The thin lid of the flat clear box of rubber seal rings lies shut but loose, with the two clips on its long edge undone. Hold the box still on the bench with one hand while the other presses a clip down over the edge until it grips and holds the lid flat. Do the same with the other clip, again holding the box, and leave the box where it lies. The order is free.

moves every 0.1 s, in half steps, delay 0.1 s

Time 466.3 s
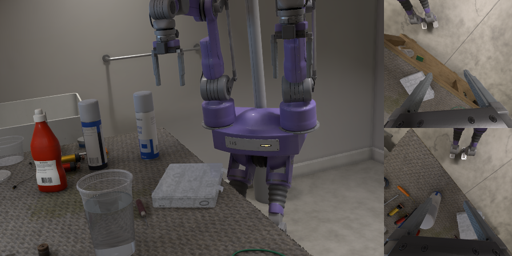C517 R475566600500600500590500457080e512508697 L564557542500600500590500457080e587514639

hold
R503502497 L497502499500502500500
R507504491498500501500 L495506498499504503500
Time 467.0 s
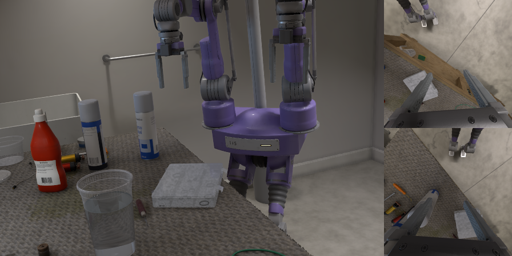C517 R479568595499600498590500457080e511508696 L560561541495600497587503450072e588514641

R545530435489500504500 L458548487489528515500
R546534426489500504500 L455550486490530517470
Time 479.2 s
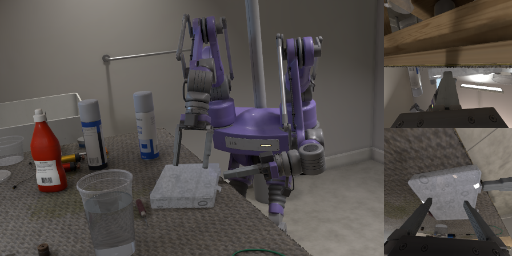C517 R488612528482588456592500462080e509527655 L512620529401513505494500400000e583548600

R490500442494472500500 L502486462
R490502437494470500500 L496484452501498497500
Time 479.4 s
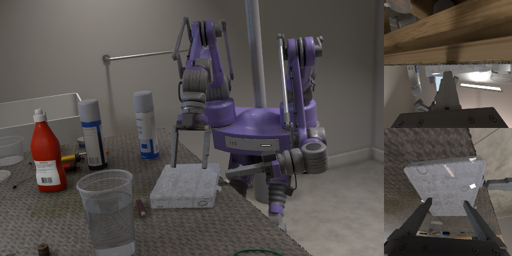C517 R487611523486587453596499471080e508529653 L512618526401513506494500400000e584548600

R492502438494468500500 L493482449
R492502443496470500500 L492482447
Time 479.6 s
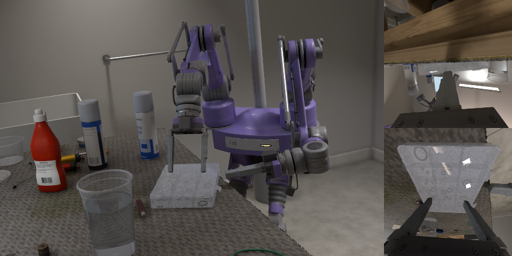C517 R486611516492586450598499482080e506534649 L512616520401515505495500400000e584550599

R491506450496474501500 L492484447
R494520464496482501500 L489490446
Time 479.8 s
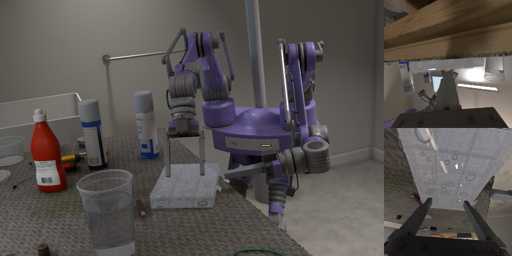C517 R485611510497585448600499493080e504539644 L511614515401515505495501400000e584552598

R497532482497490499500 L486496450
R500530494 L486500454
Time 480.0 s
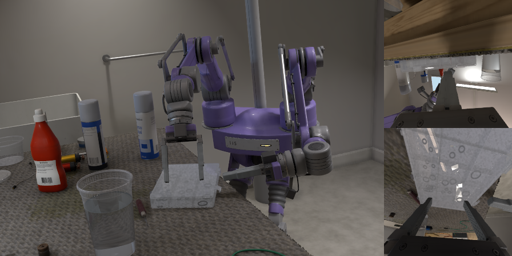C517 R484614506500585447600500499080e503543641 L509614509401515505495501400000e584556596

R500522500 L488506460
R500522500 L491518467
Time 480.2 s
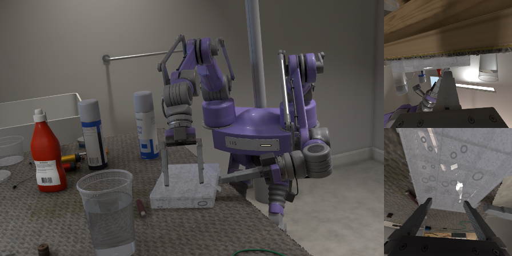C517 R484615506500584446600500500080e502545640 L508613504401515505495500400000e583561594

L493526477
L496528489
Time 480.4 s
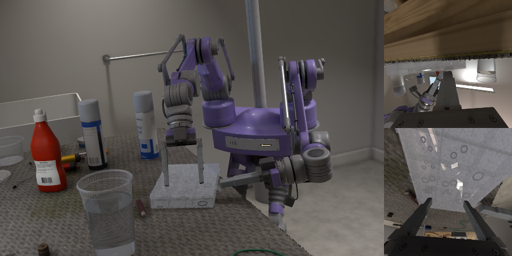C517 R484615506500584445600500500080e502544640 L507615501401515505495500400000e583566592

L496526495
L497522497
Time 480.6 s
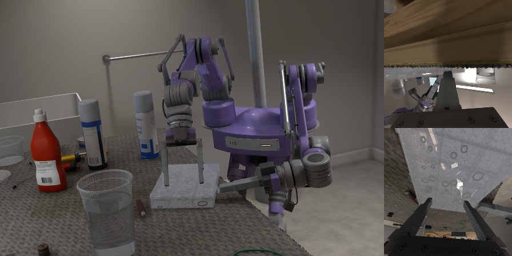C517 R484615506500584445600500500080e502544641 L507618501401514505495500400000e583569591

R502522499 L495518498
R504524499 L491510499
